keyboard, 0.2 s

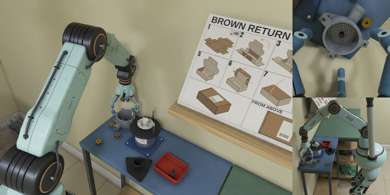R -76 732 903, 0 100 -2, -84 1 55, 116, tips 0 -66 147, 57 33 147, -57 33 147. Base. Camera 834, 2 59 80, 100 -4 0

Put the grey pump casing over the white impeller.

> d1 f10 w1
